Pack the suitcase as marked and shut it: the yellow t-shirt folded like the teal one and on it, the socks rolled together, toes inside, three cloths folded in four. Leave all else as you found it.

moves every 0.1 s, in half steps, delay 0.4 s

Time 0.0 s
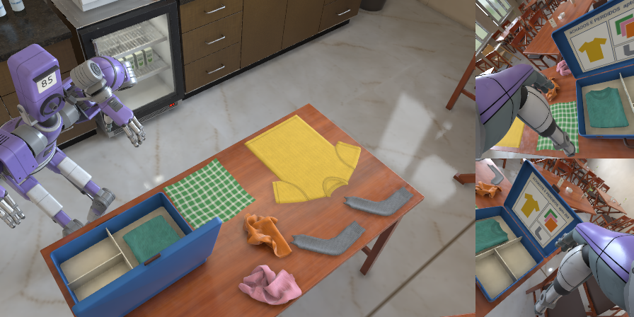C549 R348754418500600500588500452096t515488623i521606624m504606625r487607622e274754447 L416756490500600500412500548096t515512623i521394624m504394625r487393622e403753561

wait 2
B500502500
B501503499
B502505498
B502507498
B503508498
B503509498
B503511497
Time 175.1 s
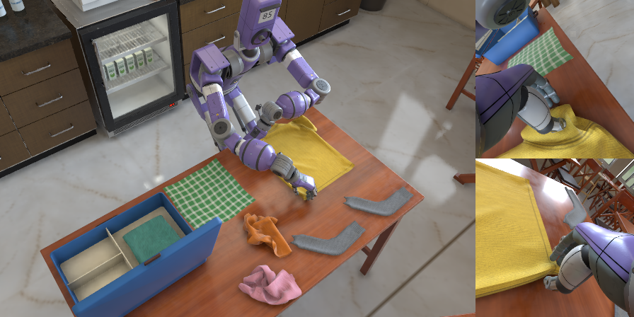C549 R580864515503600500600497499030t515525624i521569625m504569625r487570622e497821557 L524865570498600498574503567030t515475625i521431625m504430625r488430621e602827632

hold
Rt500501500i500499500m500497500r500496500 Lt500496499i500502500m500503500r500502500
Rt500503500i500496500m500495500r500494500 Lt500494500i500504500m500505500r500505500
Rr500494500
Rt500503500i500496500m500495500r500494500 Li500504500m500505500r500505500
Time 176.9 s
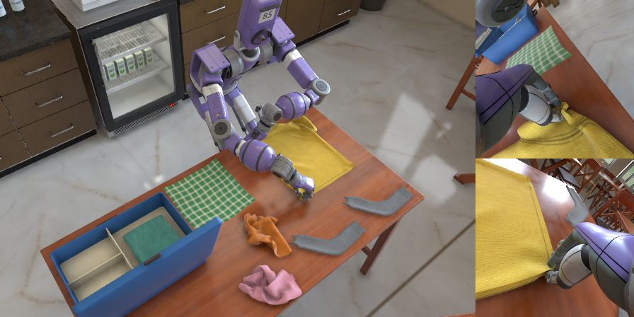C549 R580865515503600500600497499005t515534624i521556625m504552625r487550622e497821557 L524866571498600498574503567003t515463625i521444626m504446626r487447622e602828632

R500502500t500506500i500495499 Lt501485496i499506498m501505497
Rt500507499 Lt502481494i499508497m501506496
Rt500507498i499495498m500497499
Rt501512496i499492497m500495498
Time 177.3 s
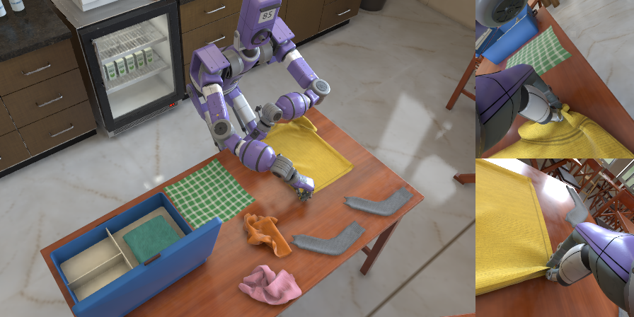C549 R580865515503600500600497499000t515537625i521552626m504548626r487547622e497821557 L524866570498600498574503567000t514464626i522448626m504449627r487453622e602828632

Rt501516494i498490496
hold
Rm501496498
hold
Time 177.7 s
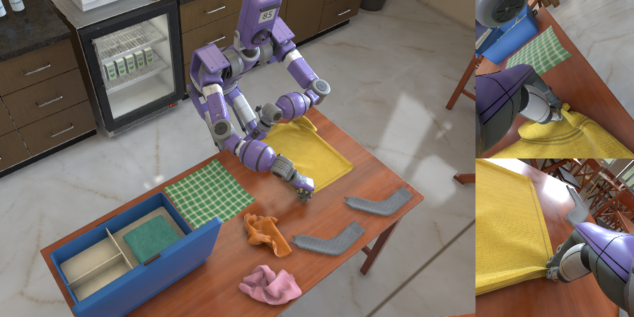C549 R580866515503600500600497499000t515537626i522550626m504549626r487547622e497821557 L524866570498600498574503567000t515463626i522447626m504448627r487453622e602828632

R501502498
hold
R500502500
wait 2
R500502500
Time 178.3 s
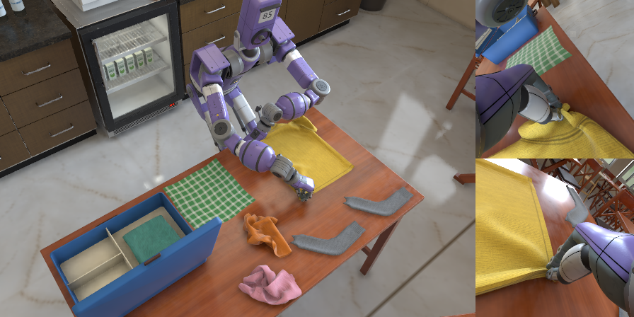C549 R580866515502600500600498499000t515537625i521549625m504547626r487547622e497821557 L524866570498600498574503567000t515462626i522447626m504448627r487453622e602828632

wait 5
R501494498 L504492501499500502500
R502486501500502500500 L505480504497500503500
R506478502 L508466507496500505500
R507474503500502500500 L511458511496500505500
R510472506500504500500 L514458512496500505500
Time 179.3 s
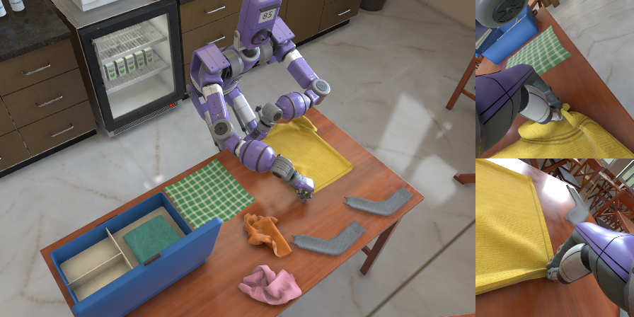C549 R580866515502600500600498499000t515537625i521549625m504547626r487547622e497821557 L525865571498600498574503567000t515462626i522447626m504448627r487453622e603827632

R510476506 L516464515496500505500
R510480506500502500500 L517468516496500505500
R512482507501504498500 L521470517496500505500
R513484510500506500500 L524472521495500507500
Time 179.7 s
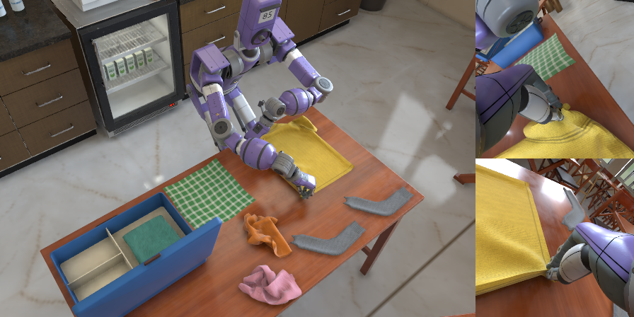C549 R581861515503600500600497497000t515537625i520549625m504547626r487547622e497820557 L527858572495600495574507567000t515462626i522447626m504448627r487453622e605826634

R515486510500506500500 L525474523495500507500
R517488511500506500500 L529478525495500507500e533494537
R518488514500506500500 L533480526495500507500
R520488515498506499500 L534482527493500508500
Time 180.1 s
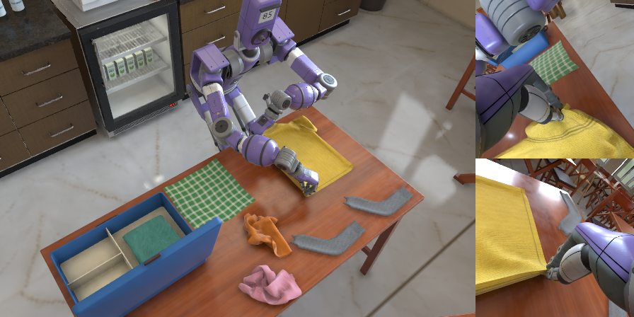C549 R584856517503600500600497493000t515537625i520549625m504547626r487547622e498818557 L531850576490599490573514567000t515462626i522447626m504448627r487453622e612824640

R520492515498506499500 L534486527493500508500
R520496515500506500500 L534494527494500509500
R520500515502506501500e508492501 L534500527494498509500
R520502515500506500500 L536506528493498508500
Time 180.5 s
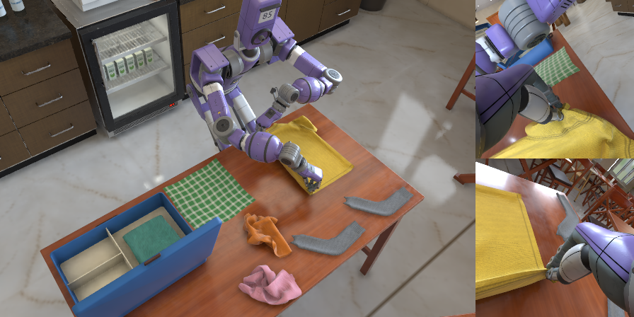C549 R588854520503600499599497489000t515537625i520549625m504547626r487547622e499817557 L538846582485598485572521566000t515462626i522447626m504448627r487453622e619824649

R520504515500506500500 L536508528493496508500
R521508517500506500500 L536512528492496510500
R520510515500506500500 L534516527492496510500
R518512514500506500500 L533520526492496510500
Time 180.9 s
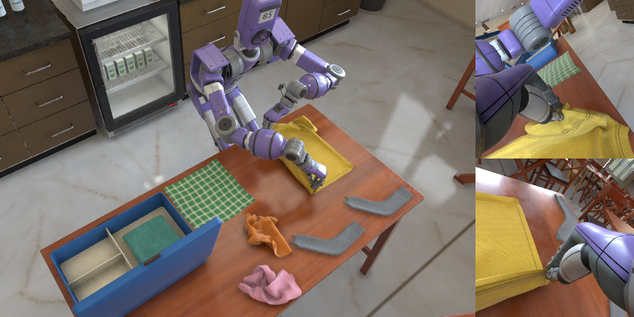C549 R592853523503600499599497485000t515537625i520549625m504547626r487547622e501816557 L544845587480596481570528565000t515462626i522447626m504448627r487453622e623826658

R516512513501506498500 L530520523492496510500
R516516513501508498500 L530522523493496508500
R517518511500508500500 L526526521493498508500
R515520510500506500500 L523532518493498508500e501504556
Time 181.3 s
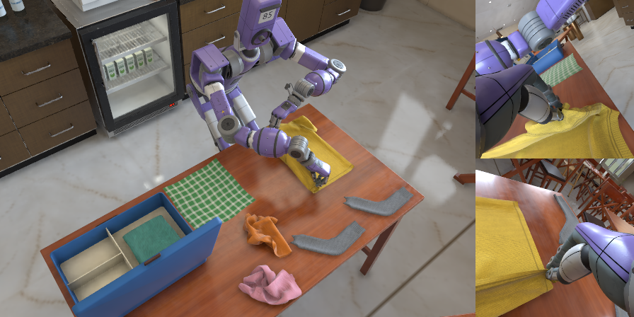C549 R597855527502600499598497480000t515537625i520549625m504547626r487547622e504816558 L553848593473593473566538565000t515462626i522447626m504448627r487453622e628831677

R511522509500506500500 L522536515493496508500e499502551
R509522506500506500500 L518534514493496506500
R507516505500504500500 L511524509
L507514505497498501500
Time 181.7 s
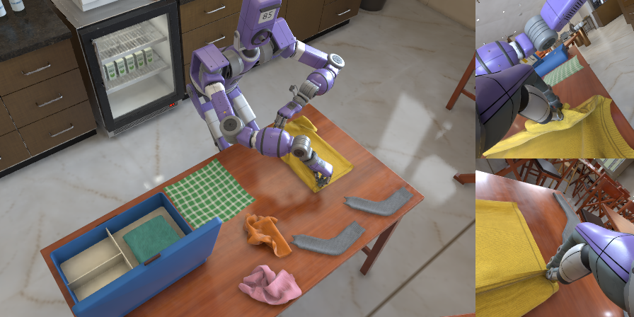C549 R600859529503600499597497475000t515537625i520549625m504547626r487547622e506818559 L558854598468589467562546564000t515462626i522447626m504448627r487453622e628832690

L502504501
R500500500
hold
hold
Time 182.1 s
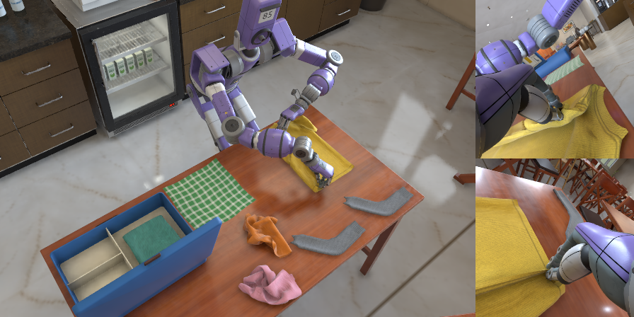C549 R602862530503600499596497472000t515537625i520549625m504547626r487547622e506820560 L561859600467587463559550564000t515462626i522447626m504448627r487453622e628833697

R500502500 L495500496
R500502500500502500500 L489500491503502499500
R498502499 L485502490
R499504497 L484504487503500499500
R499504497 L482504486503498497500
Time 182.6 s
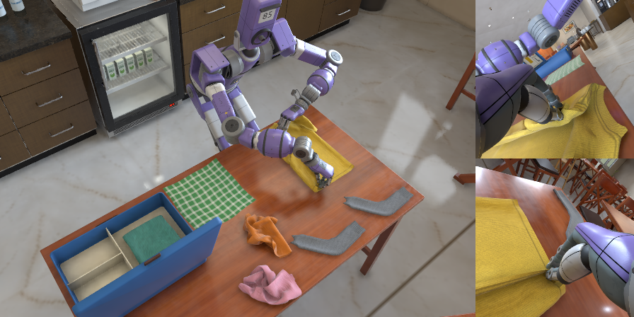C549 R602862530503600499596497472000t515537625i520549625m504547626r487547622e506820560 L561859599467586462559550564000t515462626i522447626m504448627r487453622e628834696

R498504499 L484506487
R496506499 L483508489501500496500
R496506499 L485510490504500495500
R499506497 L489510491503500497500
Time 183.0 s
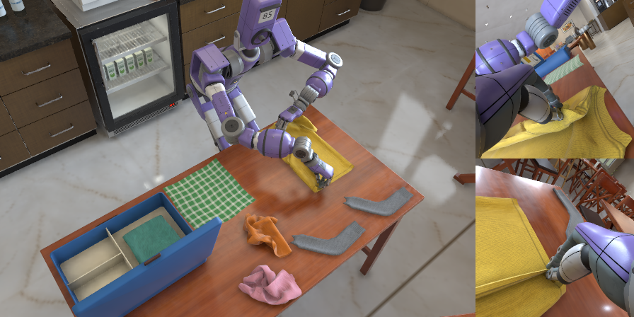C549 R601863530503600499596497471000t515537625i520549625m504547626r487547622e506820560 L558860597467588465559548564000t515462626i522447626m504448627r487453622e627836691

L491510494503500499500
R500502500
hold
hold
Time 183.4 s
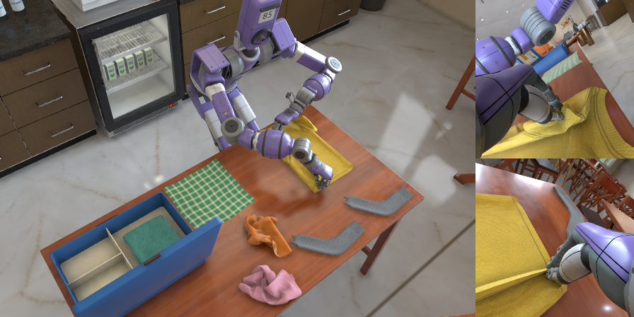C549 R601864530503600499596497471000t515537625i520549625m504547626r487547622e506821560 L554862594470589467560545566000t515462626i522447626m504448627r487453622e626838686

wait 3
L507500503
R502500501 L514498508497500501500
L521498513497500503500
R503500503 L524500516497500503500
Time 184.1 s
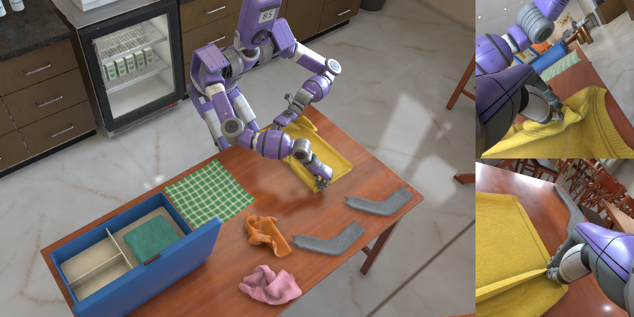C549 R601865530503600499596497471000t515537625i520549625m504547626r487547622e506821560 L554863594470590467561544566000t515462626i522447626m504448627r487453622e625839685

R505502504 L526502517
L524504516
R504502501 L519506512
L514508508
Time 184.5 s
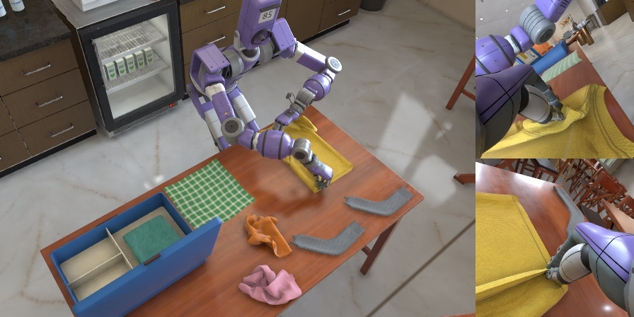C549 R601864530503600499596497471000t515537625i520549625m504547626r487547622e506821560 L557862596469589466560546565000t515462626i522447626m504448627r487453622e627837691

hold
L502502501
hold
hold
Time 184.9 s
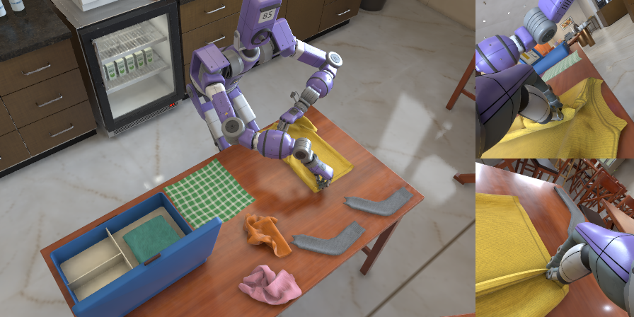C549 R602865530503600499596497471000t515537625i520549625m504547626r487547622e507821560 L562863599469588465560547565000t515462626i522447626m504448627r487453622e627835696

Rt501514496i500494498m500499499r500502500 Lt501486495i499507497m500505497r500498500
Rt500503498i501504500m500508500r499510501 Lt500497498i499497500m500496499r499490501
Rt500492499i501515501m500522503r500515500 Lt500509499i499487500m500486500r500485500
Rt500487499i500517500m500517500r500516500 Lt500514499i499485500m501488499r500483500
Rt500485500i499518500r501510499 Lt500515500i500484500m500487499r501490499
Rt500492500i500510499m500506498r501509500 Lt500509500i500493499r500491500
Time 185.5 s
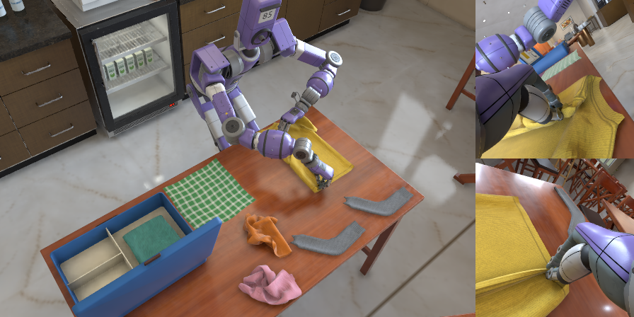C549 R602865530503600499596497471000t515537625i521550625m504547626r487548622e507821560 L562864599469588465560547565000t515462625i522447626m504448626r487452622e627835696

Rr500506500 Lt500503500i500498499
Lr500496500
hold
hold
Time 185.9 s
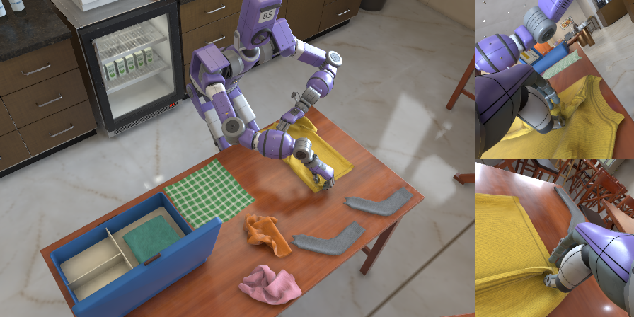C549 R602865530503600499596497471029t515524624i521569626m504566625r488565622e507821561 L562864599469588465560547565029t515475624i521430626m504432625r487434622e627835696

hold
R500498500 L500498500
R500494500 L500494500
R500492500 L500492500503500499500
R500490500 L502490501
R500488500 L502488501503500497500
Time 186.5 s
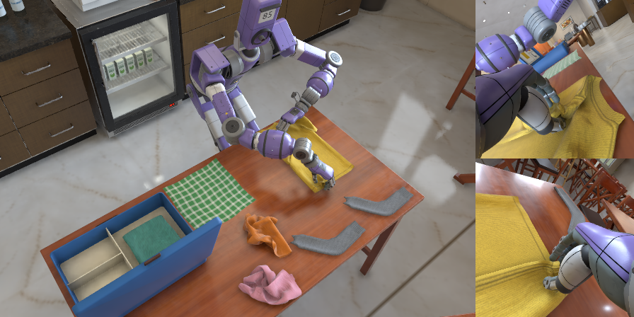C549 R602865530503600499596497471031t515524624i521569625m504569625r487570622e507821561 L562864599469588465560547565030t515476624i521430625m504431625r487430622e627835696

R499484502500498500500 L501484503504498495500
R497478503499494502500 L503478503507496494500
R490468503499490502500 L509470504509490493500
R484458507501488503500 L517460505510488491500e513468494
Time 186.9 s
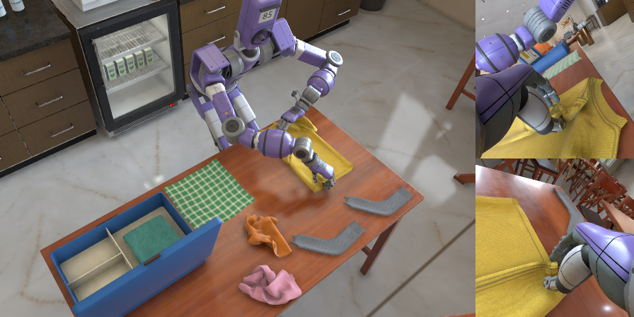C549 R602863530503600499596497471031t515524624i521569625m504569625r487570622e507820560 L562861600470589467560545566030t515476624i521430625m504431625r487430622e628833695

R477450508501488503500 L525452508512486492500e514460497
R471446512501488503500 L528450511512486492500
R470450516501488503500 L532454511512486492500
R469462518499488502500e472480489 L535464510512486492500
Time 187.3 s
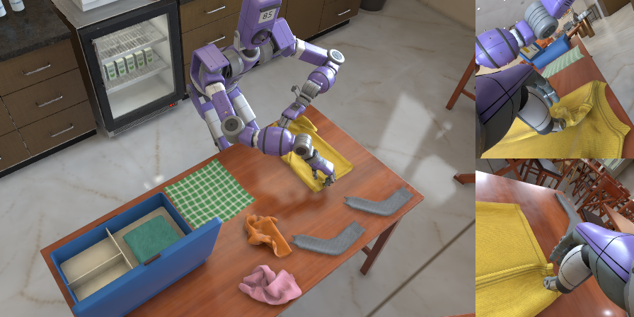C549 R600856531502600499597498477031t515524624i521569625m504569625r487570622e505817559 L565855601477593471558537572030t515476624i521430625m504431625r487430622e630829694

R468470520500486500500 L540472508511486494500
R467472523502484501500 L545476505509486495500
R465476529502484501500 L556478501509486495500
R461476534500484500500 L563478499510484497500
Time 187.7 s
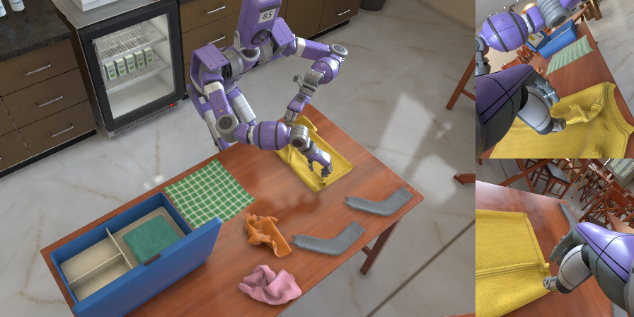C549 R593845535500600499599499486031t515524624i521569625m504569625r487570622e499813557 L572845603486596477552527581030t515476624i521430625m504431625r487430622e632821694

R456480538502484501500 L569480495508484497500
R453480541502486501500 L577482492509484495500
R451480547502486501500 L585484491510484496500
R449484551502484501500e450494497 L591484489508486497500
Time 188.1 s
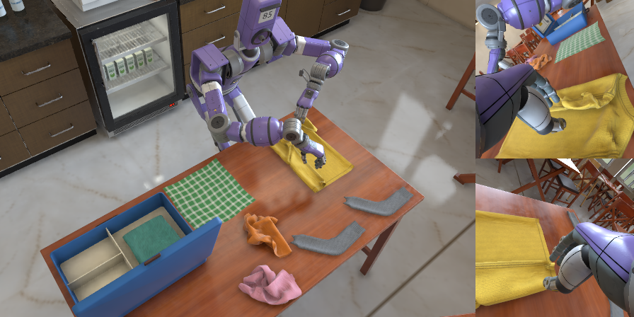C549 R585840541501600499600499498031t515524624i521569625m504569625r487570622e491812555 L584840604491598483543519588030t515476624i521430625m504431625r487430622e633816697

R445488556502484501500 L596486487508486497500
R441490560500484500500 L603490486509484495500
R446494554502486501500 L594494486509486495500e503488488
R459498542501490503500 L573498491506490496500
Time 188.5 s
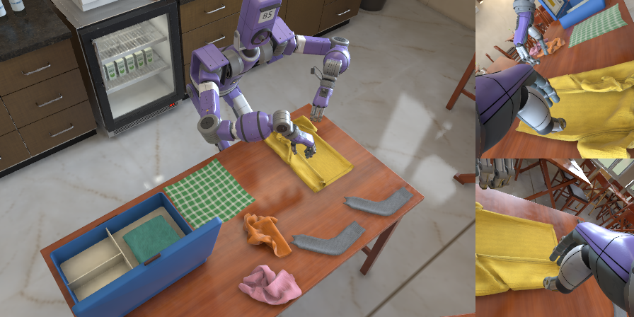C549 R576836549501600499600499508031t515524624i521569625m504569625r487570622e484812554 L600837603495599488534513593030t515476624i521430625m504431625r487430622e633814698

R474500528501494503500 L546500493503492497500
R488500513502496501500 L521500496
hold
hold
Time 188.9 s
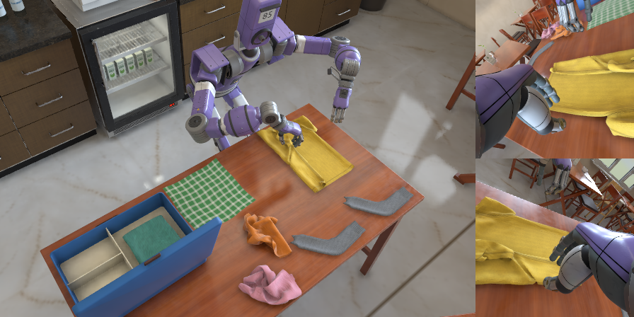C549 R564834561501600499598499519031t515524624i521569625m504569625r487570622e472812554 L621835600498600494524507597030t515476624i521430625m504431625r487430622e633811697

hold
R504502527500496500500t500495500i500506500m500506500r500506500 L509502484500494500500t500498500r500502500
R507502557500492500500t500493500i500507500m500507500r500507500 L521504465502486501500t500493499i500503500m500501500
R513504579500488500500t500494500 L527508450503478499500t500498500i500501500m500499500
